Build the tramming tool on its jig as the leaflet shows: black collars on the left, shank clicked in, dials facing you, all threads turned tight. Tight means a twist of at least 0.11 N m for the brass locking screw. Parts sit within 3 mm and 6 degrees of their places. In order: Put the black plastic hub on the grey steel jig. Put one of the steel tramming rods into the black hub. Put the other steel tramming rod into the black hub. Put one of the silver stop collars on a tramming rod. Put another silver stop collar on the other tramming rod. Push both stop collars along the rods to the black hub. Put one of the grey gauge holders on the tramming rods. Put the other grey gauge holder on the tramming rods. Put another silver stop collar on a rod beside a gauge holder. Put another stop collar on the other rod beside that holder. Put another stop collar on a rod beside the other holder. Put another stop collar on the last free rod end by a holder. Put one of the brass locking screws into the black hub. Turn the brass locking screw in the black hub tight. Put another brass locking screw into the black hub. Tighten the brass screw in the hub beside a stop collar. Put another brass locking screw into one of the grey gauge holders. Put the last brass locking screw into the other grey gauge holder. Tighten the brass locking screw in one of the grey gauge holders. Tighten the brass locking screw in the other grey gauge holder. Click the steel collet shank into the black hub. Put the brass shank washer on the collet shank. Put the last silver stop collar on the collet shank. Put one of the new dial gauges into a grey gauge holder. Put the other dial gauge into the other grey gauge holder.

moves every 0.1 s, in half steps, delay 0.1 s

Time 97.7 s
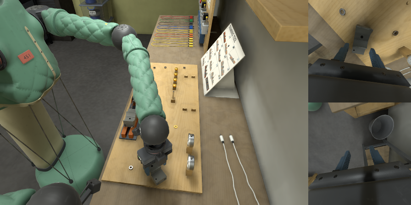C543 R452641280500600500599500486058e325583269 L493664342499600500583500556063e458589463

hold
hold
L501496506
R501494506 L501496508
R501494506 L499496508
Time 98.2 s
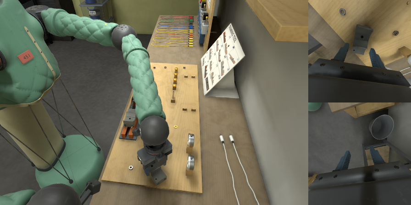C543 R452641280500600500599500486058e325583269 L494664343500600501583500556063e458589464

hold
L498496504
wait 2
R498494504 L498516504
L496536504
L496550502
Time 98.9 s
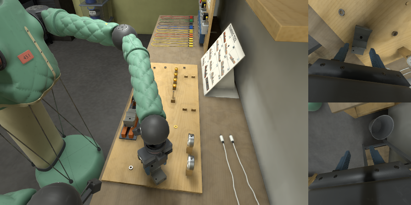C543 R453641281500600500599500486058e326583269 L494666343499600501583500556063e458591464

L498544500500498498500
L496528502
hold
L498496504
hold
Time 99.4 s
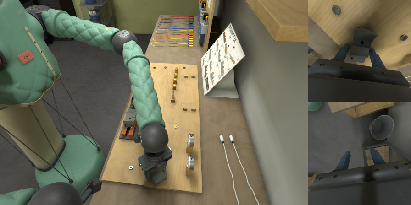C543 R453641281500600500599500486058e326583269 L493674343500600501583500556063e457595464

L498496502498500500471
hold
L498498502500500500500
hold
hold
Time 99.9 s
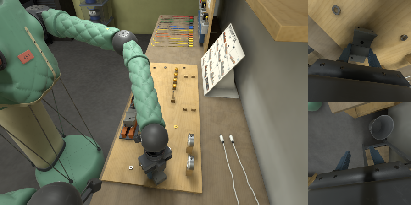C543 R453641281500600500599500486058e326583269 L493674343500600500583500556046e457595464

hold
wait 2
L498472502e488494475
L498446504e490478483
L497422510500502500500e497468490
Re516502501 L494416527500504500500e507468509
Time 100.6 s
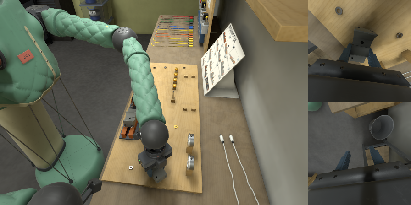C543 R453641280500600500599500486058e326583269 L493666343500600500583500556046e458589465

Re516500501 L494422567500506500500e523466552
L493432605500508500500e537462595
L490464635500510502500e541484621
L486484640500512502500e535496619
L487496640500514502500e527496620
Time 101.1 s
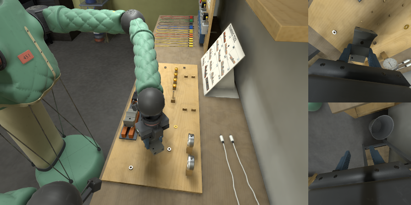C543 R453641281500600500599500486058e326583269 L491653369501600499587500549046e468580493

L487498642502516502500e521496619
L487498640502518502500e515504619
L487496642500520502500e509504622
L487500644500522500500e501502624
L489498644500522500500e495504625
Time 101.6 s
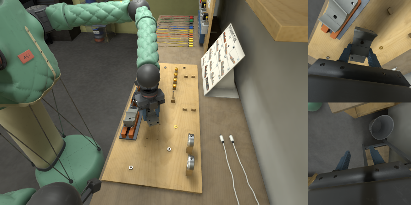C543 R453641281500600500599500486058e325583269 L488653404501600499594500535046e471577529

R498496502 L487498642502524502500e489506623
L487500640502524502500e483502620
L487500640502524500500e477504619
L489498644500524500500e469506623
L486500640500524502500e463508622
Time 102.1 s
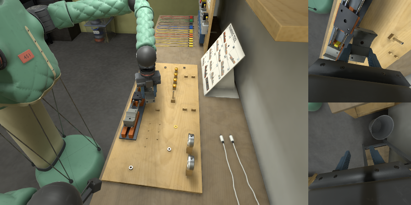C543 R453641281500600500599500486058e325583269 L485653440501600499599499514046e465576564

L487500640500522502500e456508618
L489498640502520500500e450508617
L489498642502518500500e444508614
L487498644500516500500e434506616
L487498640500514500500e429504609
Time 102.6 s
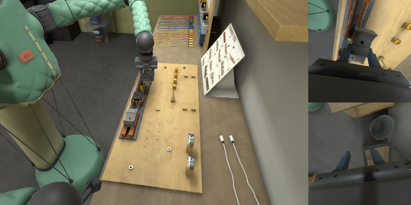C543 R453641281500600500599500486058e326583269 L482653479501600499600499495046e450577597

L487502640500512500500e425512603
L488510636502510500500e424516595
L491524617502508500500e435518576
L490540589500506502500e452522551
L493548551500504502500
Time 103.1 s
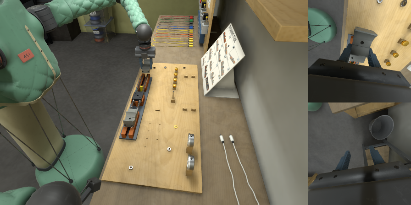C543 R452641281500600500599500486058e326583269 L480659506500600499599500488046e431580621

L498546518500504500500
L498528502
L498510502
hold
hold
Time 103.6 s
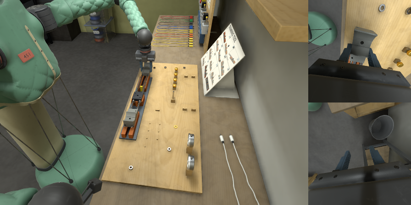C543 R453641281500600500599500486058e326583269 L479665508500600499599500486046e430583622

hold
hold
hold
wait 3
L498500498
L497500494
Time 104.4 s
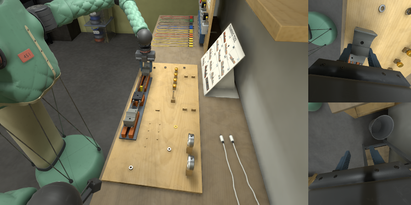C543 R453641281500600500599500486058e326583269 L479665508500600499599500486046e430583622

L497500490
L497500490
L497500490
L497500488
L497500488
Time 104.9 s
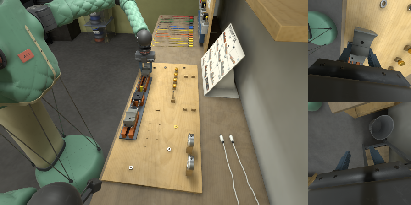C543 R453641281500600500599500486058e326583269 L479665506500600499599500486046e432583620

hold
hold
hold
L495500488
L492500475500498498500
L491500465
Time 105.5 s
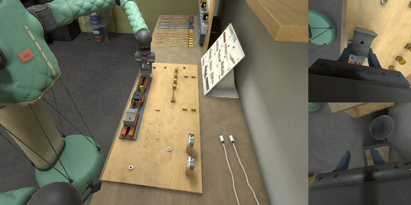C543 R453641281500600500599500486058e326583269 L479665503500600500599500486046e434583618

L490500461500500500500e533498465
L490500451500500500500e540498454
L488500439e547502444
L488500431e551502437
L488500433
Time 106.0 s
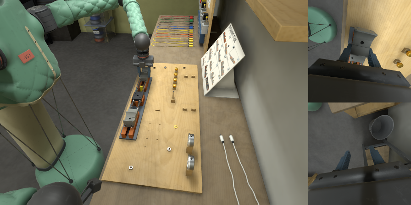C543 R453641280500600500599500486058e326583269 L477665490500600500599500487046e443582607

L491500447
L493500466
L495500484
hold
hold
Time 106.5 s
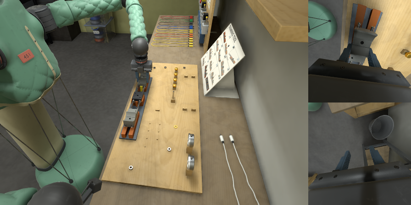C543 R453641281500600500599500486058e326583269 L475665480500600500599500487046e448582601

hold
hold
L498496502
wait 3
L498498502500500500512
hold
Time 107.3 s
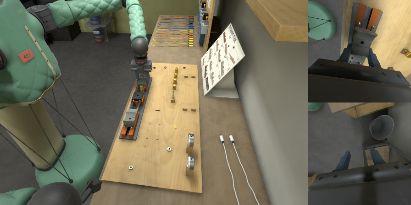C543 R453641281500600500599500486058e326583269 L475665480500600500599500487046e448582601

hold
hold
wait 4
L498498500
hold
hold
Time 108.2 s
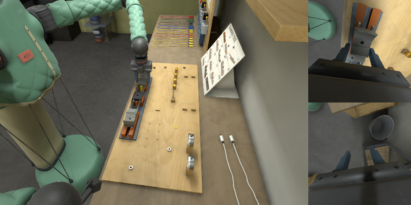C543 R453641281500600500599500486058e326583269 L475665480500600500599500487058e448583601

hold
R505508534498500500497 L496474502
R514520569494500501487 L498446502
R523532604490500501500 L504424502
R527540626486500501476 L510416499e503462490
R530546636482500504500e604490515 L518414498e505458486
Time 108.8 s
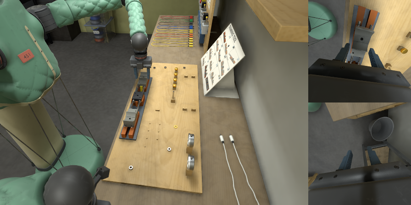C543 R456646296500600495599500486034e335583270 L476654480501600500599500487058e447577602

R530544632478500504495e616486522 L524424498
R532542636476498502500 L518448498
R529546638476498502500 L506478501
R531544638480500502500
R530544632484500501500e637502552
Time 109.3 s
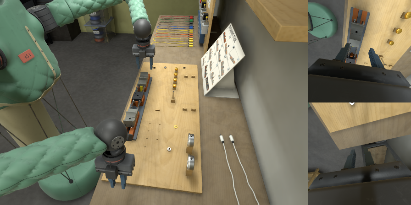C543 R465659330497597475599500486025e365582277 L480641479500600500599500487058e447571601

R521542602490500501500
R512540571
R505526536500500500500
hold
R498498500500500500500
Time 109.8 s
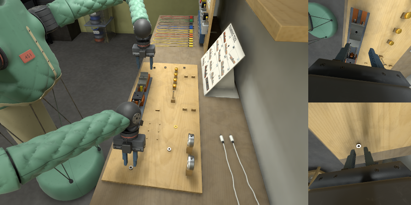C543 R469669349496595469599500486025e381583284 L480641479500600500599500487058e447571600

hold
hold
hold
hold
hold
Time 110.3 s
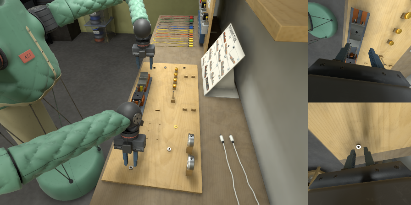C543 R469669349496595469599500486025e381583284 L480642479500600500599500487058e447571601

R496496500
hold
hold
hold
R496510500
R494522501
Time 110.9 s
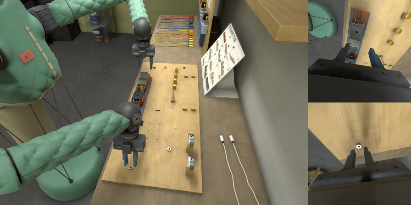C543 R469670349496595469599500486025e381583284 L480641479500600500599500487058e447571601

R494528501
R496524500
R496514500
hold
hold
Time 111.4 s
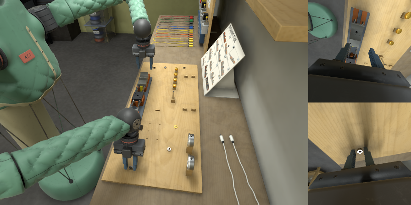C543 R468675349496595469599500486025e381586284 L480641479500600500599500487058e447571601

R498496502500500500481
hold
hold
hold
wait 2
R498474502 L496514526500500500490
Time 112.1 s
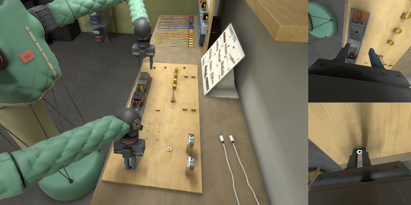C543 R468675349496595469599500486014e381586284 L480641479500600500599500487058e447571601

R499454506502500500500 L493532555500500500465
R497450528518500496500e494488497 L490554585
R495466551536500495500 L490566595
R495482559550500494500 L489572583
R495498559558500493500 L493572557
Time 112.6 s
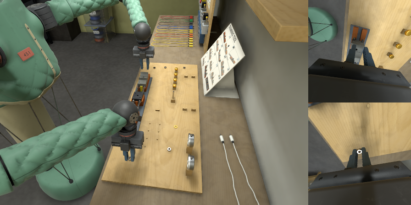C543 R468667357499599490599500486014e375585281 L478656498500600500599500487023e437578615

R499498552563500490500 L498556522
R498498548565500490500 L498548502
R498496544565500490500 L497526494
R498492544564500492500 L498508498
R496490545564500492500
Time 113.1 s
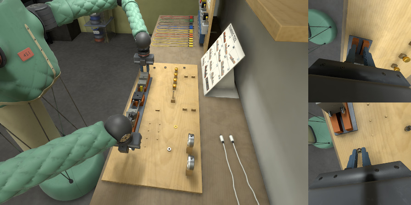C543 R468666369505590542599500487014e361593276 L478666500500600500599500487023e436583616

R496488545563500490500e471538493
R496488545565502490500 Le507502491
R498486546565502490500
R497482551563500490500
R495486555559500491500
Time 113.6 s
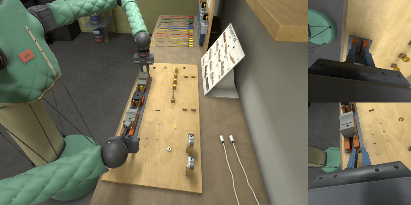C543 R467663381511554583599500487014e353604274 L478666500500600500599500487023e436583616

R497496554548500494500
R498506548534502495500
R499506532518502498500
hold
R496496502
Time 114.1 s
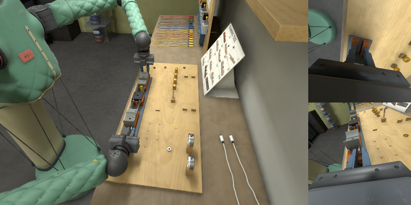C543 R467664390513531594599500486014e354613276 L478666500500600500599500487023e436583616

hold
hold
hold
L498498500
L498498496
L497498492
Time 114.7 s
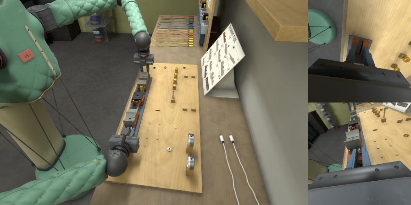C543 R467664390513531594599500486014e354613276 L478666500500600500599500487023e436583616

L497498490
L498498502
hold
hold
hold
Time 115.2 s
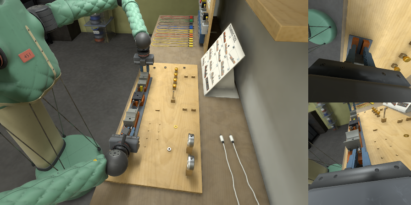C543 R467664390513531594599500486014e354613276 L478666499500600501599500487023e436583616

hold
hold
R498474502
R500456500496500500500
R505470486478500502500
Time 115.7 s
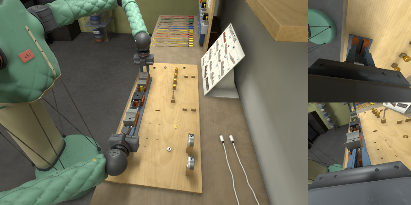C543 R467659390513533593599500486014e353612276 L478666499500600501599500487023e436583616

R509498471458500506500
R513514465442500507500 L498496502
R511520469438500508500
R507518471437500510500e557446513 L498498502
R505518471437500510500e562450517
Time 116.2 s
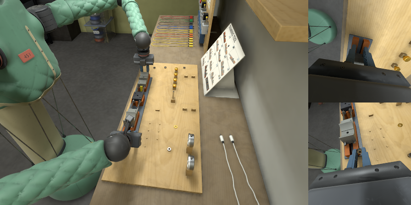C543 R469663382510571570599500486014e360599276 L478666499500600501599500487023e436583616

R505514471438500508500e564456520
R506512473438500508500e573458526
R503512472436500508500
R503510470437498510500
R505508467437498510500
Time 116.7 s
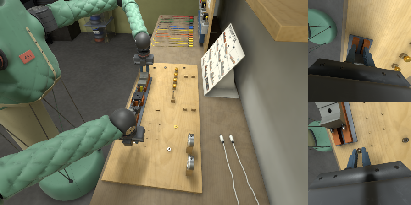C543 R471667374504597523599500486014e374588281 L478666499500600500599500487023e436584616

R505510465437500510500
R507510461437500510500
R508512459439500510500
R507522469454500506500e575488547
R502530482474498504500
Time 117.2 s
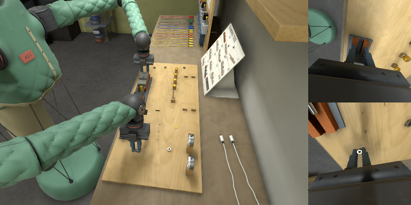C543 R474671364497596473599499486014e392581291 L478666499500600500599500487023e436584616

R499522492490498503500
R496510496
R496498500500500500500
R496498500
hold
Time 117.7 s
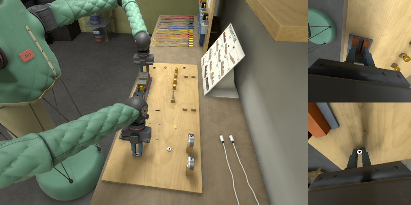C543 R474674363496595469599500486014e394581292 L477666499500600500599500487023e436583616

R498502500
R498506500
R498508500
R498506500
R498498500
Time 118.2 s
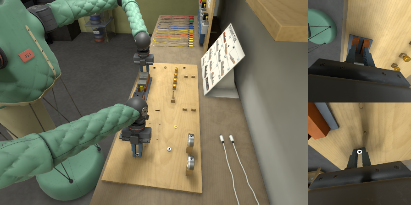C543 R474675363496595469599500486014e395582292 L477666500500600500599500487023e436583616

hold
hold
hold
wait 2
R496498500500500500511
hold
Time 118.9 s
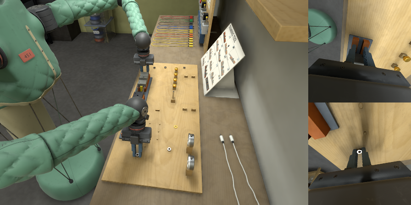C543 R474675363496595469599500486014e395582292 L478666499500600500599500487023e436583616

hold
hold
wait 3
R498476500
R498458500
R498460502
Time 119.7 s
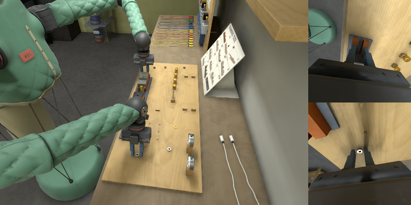C543 R474672363496595469599500486025e394581292 L478666499500600500599500487023e436583616

R496480502
R498490502
hold
hold
hold
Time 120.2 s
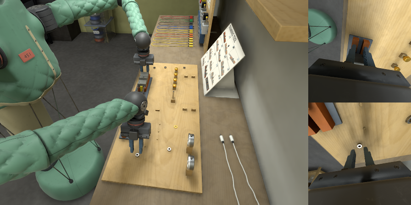C543 R474669364496595469599500486025e393580292 L478666499500600500599500487023e436583616

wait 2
R498510500
R498522502
R498528502
R500526502502500500500
R498516500
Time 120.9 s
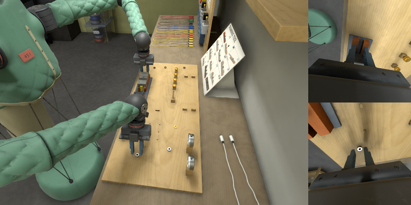C543 R474674364496595469599500486025e395582292 L478666499500600500599500487023e436583616

R498504500
hold
hold
R498498500500500500481
hold
hold
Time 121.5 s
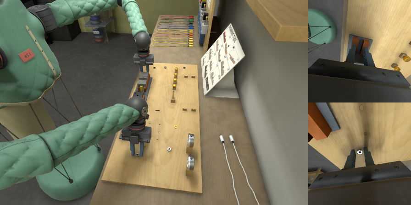C543 R474675364496595470599500486025e394583292 L478666499500600500599500487023e436583616

hold
hold
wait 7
R496472500
R496448502504500500500e498478500
R495438512524500496500
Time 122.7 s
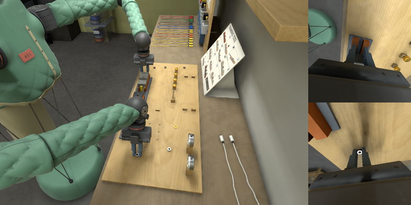C543 R474672364496595470599500486014e393580291 L478666499500600500599500487023e436583616

R492448523546502494500
R489462533561502490500
R486480539567500490500
R486488541569500490500e430542464
R488492541571500490500e431544468
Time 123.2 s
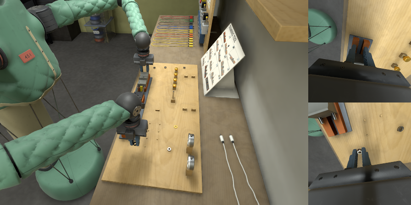C543 R472662371502599513599500486014e375586281 L477666499500600500599500487023e436583616

R490492541571500490500e440548475
R487492537571500490500e442552479
R487488537571500490500
R487488537571500490500
R485494539569500490500
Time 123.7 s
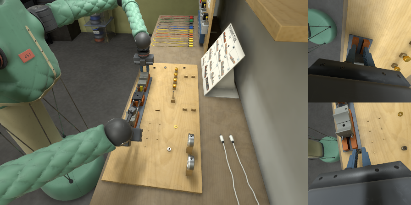C543 R469660381509573567599500487014e359597275 L478666499500600500599500487023e436583616

R485498539567502490500e476568500
R489512535555502491500e497562508
R493526529544502494500
R496522520526500496500
hold
